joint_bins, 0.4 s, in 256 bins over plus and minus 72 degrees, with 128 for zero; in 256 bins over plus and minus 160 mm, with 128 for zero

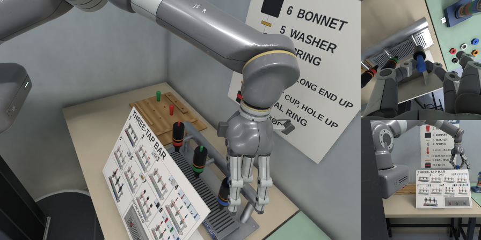R joints 6 60 -39 58 -125 -83 -95, 708 -312 269, -2 -7 -100, -17 -98 7, 15, tips 0 -21 174, 30 94 176, 0 18 178, -30 95 176. Torso joints 886. Camera 473 -584 703, 22 73 -65, 97 -24 6

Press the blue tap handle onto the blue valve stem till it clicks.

128 127 128 128 128 127 128 1 128 126 129 128 128 128 128 131 130 128 128 128 128
